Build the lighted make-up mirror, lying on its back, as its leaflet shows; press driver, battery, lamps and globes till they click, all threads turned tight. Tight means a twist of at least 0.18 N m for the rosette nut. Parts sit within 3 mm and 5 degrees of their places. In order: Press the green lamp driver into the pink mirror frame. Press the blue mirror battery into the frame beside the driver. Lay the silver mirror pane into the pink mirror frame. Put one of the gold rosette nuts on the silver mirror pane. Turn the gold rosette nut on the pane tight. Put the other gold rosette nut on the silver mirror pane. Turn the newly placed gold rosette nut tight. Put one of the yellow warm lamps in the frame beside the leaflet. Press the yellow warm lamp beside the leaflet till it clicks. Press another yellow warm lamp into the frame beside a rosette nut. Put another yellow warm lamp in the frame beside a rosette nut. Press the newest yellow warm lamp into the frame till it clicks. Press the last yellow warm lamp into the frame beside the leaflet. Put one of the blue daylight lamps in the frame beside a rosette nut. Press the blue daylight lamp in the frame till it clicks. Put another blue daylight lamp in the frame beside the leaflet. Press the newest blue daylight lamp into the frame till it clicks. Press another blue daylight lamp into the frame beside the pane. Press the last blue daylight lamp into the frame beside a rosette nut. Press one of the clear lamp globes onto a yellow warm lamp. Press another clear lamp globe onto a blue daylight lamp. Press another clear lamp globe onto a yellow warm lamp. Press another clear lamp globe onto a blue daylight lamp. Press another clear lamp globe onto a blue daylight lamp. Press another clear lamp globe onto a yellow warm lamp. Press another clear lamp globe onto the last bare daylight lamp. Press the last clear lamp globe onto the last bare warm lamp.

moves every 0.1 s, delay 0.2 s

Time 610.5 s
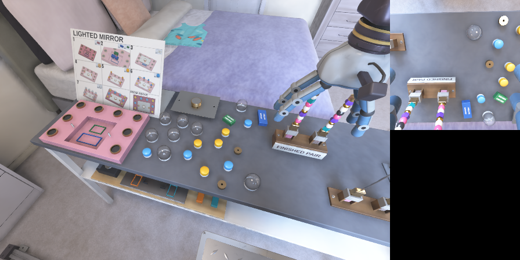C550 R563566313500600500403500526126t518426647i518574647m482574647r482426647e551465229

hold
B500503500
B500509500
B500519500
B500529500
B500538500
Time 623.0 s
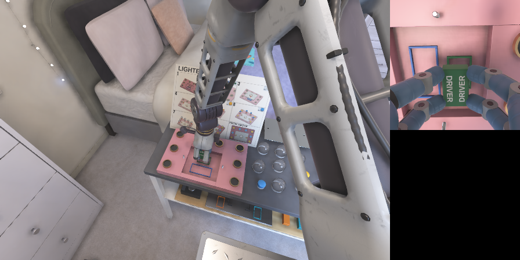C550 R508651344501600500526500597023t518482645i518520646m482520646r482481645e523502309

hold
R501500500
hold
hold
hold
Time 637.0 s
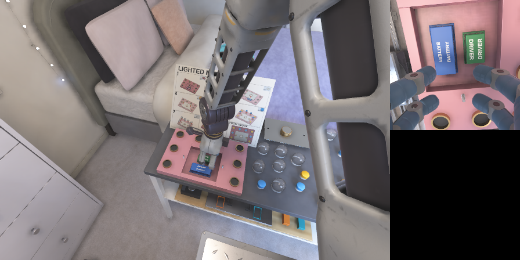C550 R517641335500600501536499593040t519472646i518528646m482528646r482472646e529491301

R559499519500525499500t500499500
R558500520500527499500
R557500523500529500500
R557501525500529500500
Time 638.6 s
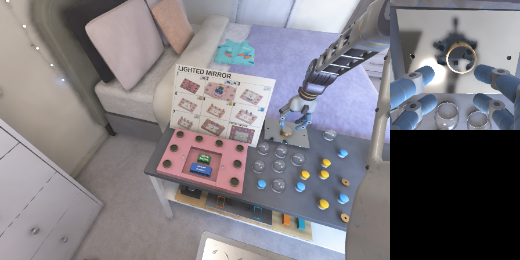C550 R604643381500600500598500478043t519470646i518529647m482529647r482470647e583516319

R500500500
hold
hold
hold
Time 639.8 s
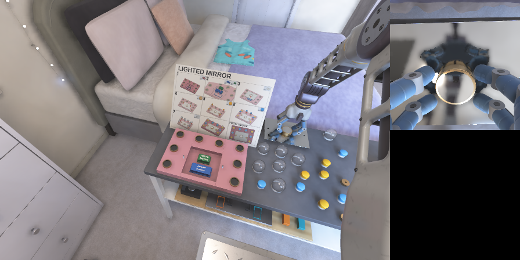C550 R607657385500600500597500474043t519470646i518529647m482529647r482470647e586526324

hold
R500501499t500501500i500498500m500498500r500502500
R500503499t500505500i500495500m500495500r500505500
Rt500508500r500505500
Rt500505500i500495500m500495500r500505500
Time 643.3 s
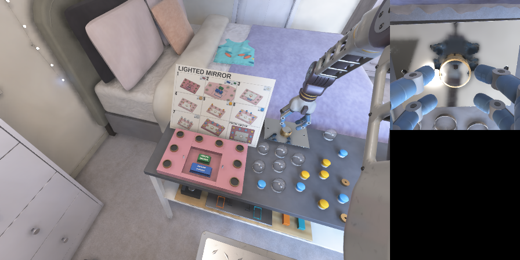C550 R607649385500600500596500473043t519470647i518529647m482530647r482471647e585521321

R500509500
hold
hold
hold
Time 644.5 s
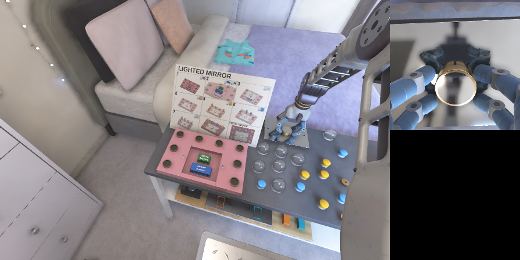C550 R607658385500600500596500473040t519473647i518528647m482528647r482472647e586527324

Rt500505500i500501500m500501500r500505500
Rt500515495i500479493m500479493r500521493
Rt500528487i500459479m500460480r500539480
R501498500t499528485i500456475m500457476r500540477
R500487499t499523489i500463481m500464482r500534482
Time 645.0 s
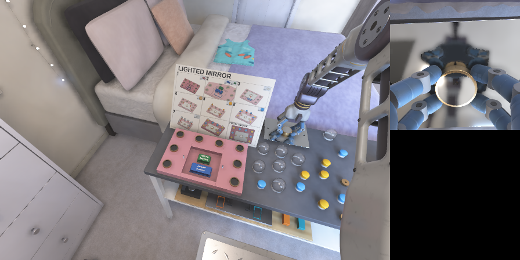C550 R607658385500600500596500473030t519479647i518524647m482525647r482478647e586527324

R500474495t499524488i500463480m500463481r500536481
R498463481t499526487i500460478m500461479r500538479
R496460465t499527486i500459476m500460477r500540477
R493467451i500459477m500460478
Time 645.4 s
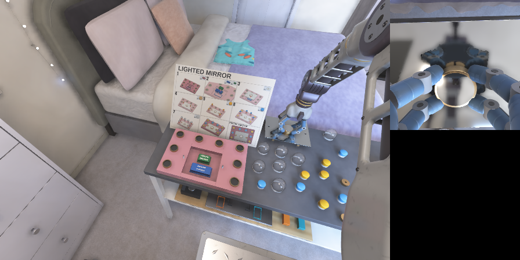C550 R607655384500600500596500473026t520480646i518522646m482522646r482479646e585523322

R491480443r500539478
R488491438
R485496437
R480499439
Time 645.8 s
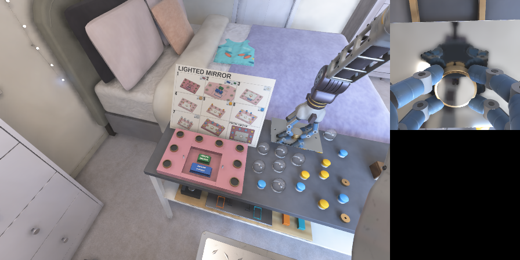C550 R605641364500600500596500473025t520481646i518522646m482522646r482479646e584504310

R476499441
R470499444
R463499448
R455499456
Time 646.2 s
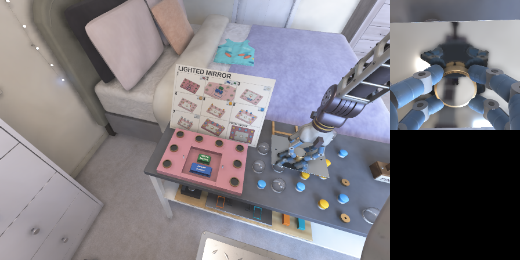C550 R597640338500600501596500473025t520481646i518522646m482522646r482479646e581493299

R448499464499501500500
R442499477
R438499489
R436499501
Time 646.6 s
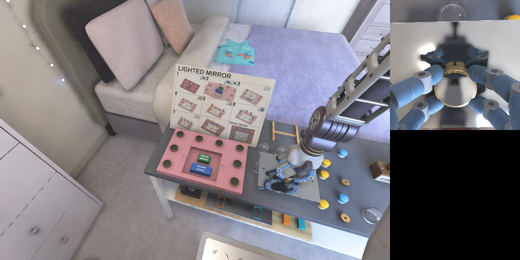C550 R578640318500600500596500473025t520481646i518522646m482522646r482479646e572486295

R436499510
R437499519
R438500524
R440501529
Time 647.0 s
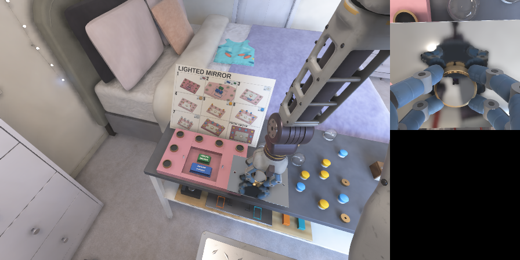C550 R552640316501600500596499473025t520481646i518522646m482522646r482479646e552485297

R442503533
R445506535
R449510534
R461512527
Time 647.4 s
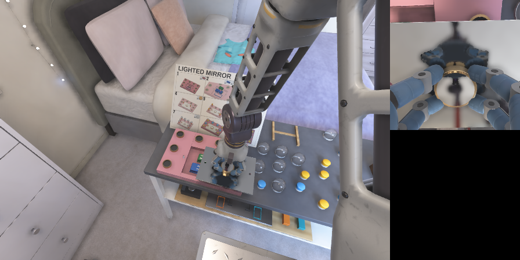C550 R526641327501600500596499473025t520481646i518522646m482522646r482479646e534489299

R474512520t498526487i501459477m501460478r501539477
R488507511
hold
R500498500i501459477m501460478r501539478
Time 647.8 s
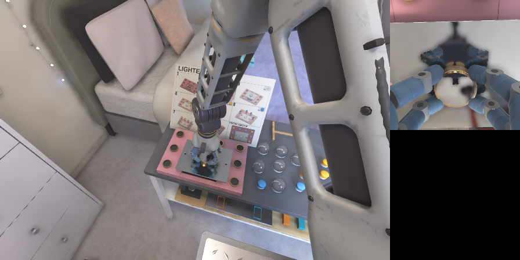C550 R509646338501600499596499473025t520481646i518522646m482522646r482479646e523497305

Ri501459476m501459477r501539477
R500499500i501459476m501459477r501540477
R500503500i501459476m501459477r501540477
R500507500i501459476m501459477r501540477
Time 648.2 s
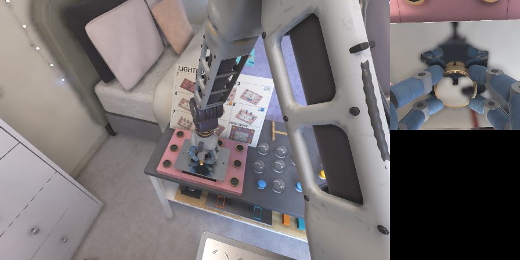C550 R508647339500600500596500473025t519481646i518522646m482522646r482480646e523498305

R500508500i501459476m501459477r501540477
R500508500i501459476m501459477r501540477
R500505500i501459476m501459477r501540477
Ri501459476m501459477r501540477
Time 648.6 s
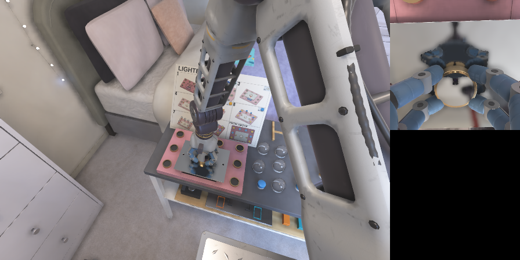C550 R508650339500600500596500473025t519481646i518522646m482522646r482480646e522500307

Ri501459476m501459477r501540477
Ri501459476m501459477r501540477
R500500499i501459476m501459477r501540477
R500506500i501459476m501459477r501540477
R500511500i502459476m502459477r502540477
R500510500i502459476m502459477r502540477
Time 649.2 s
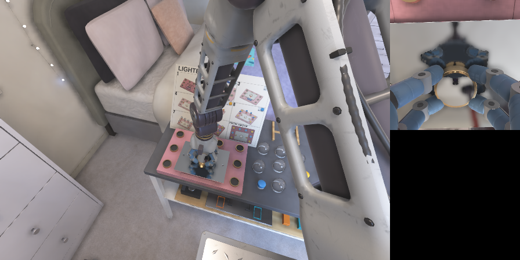C550 R508651339500600500596500473025t519481646i518522646m482522646r482480646e522501308

R500505500i502459476m502459477r502540477
Ri502459476m502459477r502540477
R500501500t498527486i502458476m502459477r502540477
Ri502458476m502459476r502540476
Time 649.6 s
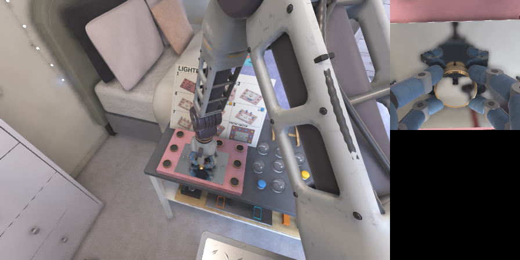C550 R508655339500600500596500473025t519481646i518522646m482522646r482480646e521504310

Ri502458476m502459476r502540476
R500499500i502458476m502459476r502540476
Ri502458476m502459476r502540476
Ri502458476m502459476r502540476
Ri502458476m502459476r502540476
R500500500t499524489i502463481m502463481r502536481
R500501500t499510496i501483494m501483494r501516494
R500502500t500499500i500500501m500500501r500500501
Ri500501500m500501500r500499500
hold
Rt500501500
R500500499
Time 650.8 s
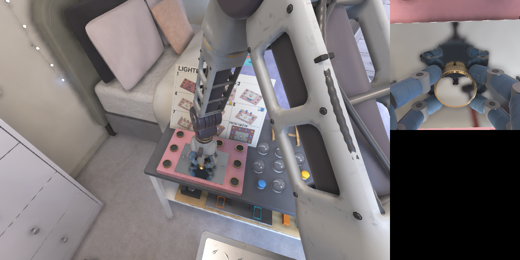C550 R508655339500600500596500473030t520478646i518524646m482524646r482477646e521504310

R502492498500499500500
R505481497
R519474493500496500500t499501499r500503499
R535474486500491500500r500501500
R547480481500487500500t499498500r500499500
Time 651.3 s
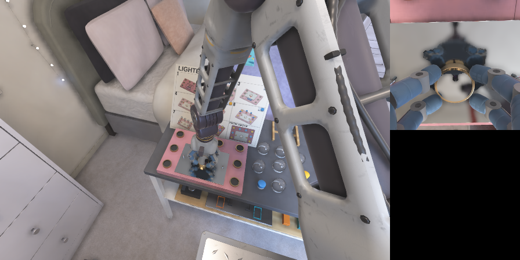C550 R509651339500600500596500473030t520478646i518524646m482524646r482477646e522501308

R553488478500484500500i500500501m500500501r500498501
R556495477500481500500t500498501
R557498476500478499500m500501500
R557500476500477499500
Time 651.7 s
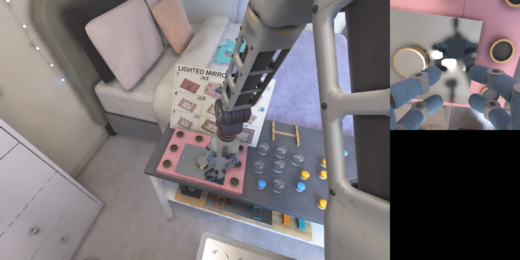C550 R527642332500600500600500491030t519477646i518523646m482523646r482477646e535491302

R557500477500475499500
R557500476499474499500
R556500476499473500500
R557500477500473500500
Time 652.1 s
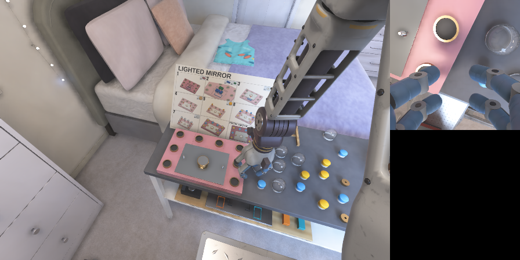C550 R552642322500600501597500525031t519476647i518523647m482524646r482476647e552488300

R557500477500473499500
R557500476500473499500
R557500476500473500500
R557500476500474500500
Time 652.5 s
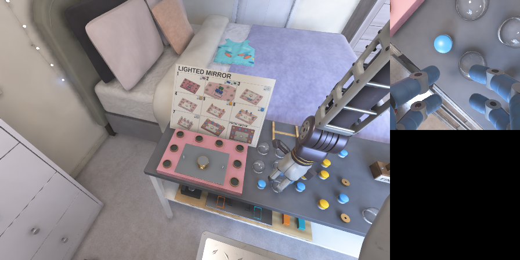C550 R576642312500600500580500560031t519476647i518523647m482524646r482476647e572487295

R557501476500475499500
R557502476500476499500
R557504477499478499500
R555507477499481499500
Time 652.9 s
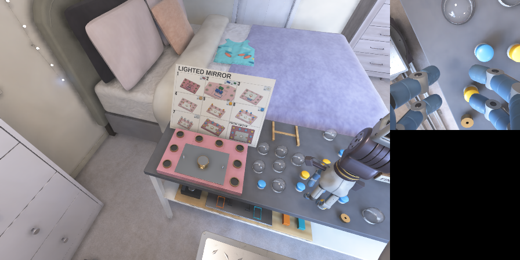C550 R601642302499600501552500585031t519476647i518523647m482524646r482476647e591487286

R553511478500484499500
R543512482500488500500
R530513487499492500500
R515509494
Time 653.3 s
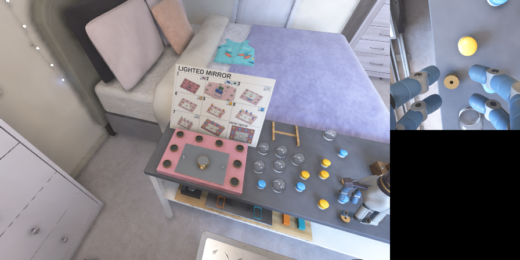C550 R624645292500600501526500597031t519476647i518523647m482524646r482476647e607491277

R506503498500499499500
hold
R500500500
hold
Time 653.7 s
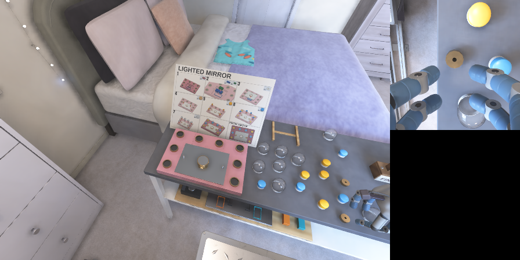C550 R633648289500600500519500598031t519476647i518523647m482524646r482476647e614495275

hold
R499518500
R498534500
R498534500
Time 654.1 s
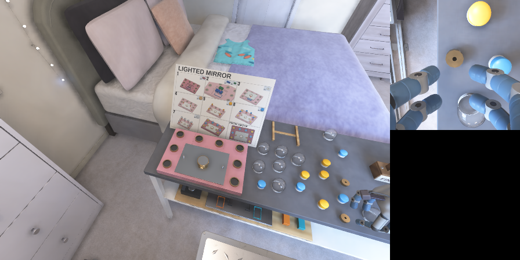C550 R633648289500600500519500598031t519476647i518523647m482524646r482476647e614495275

R499521500
R500511500
R500503500
hold
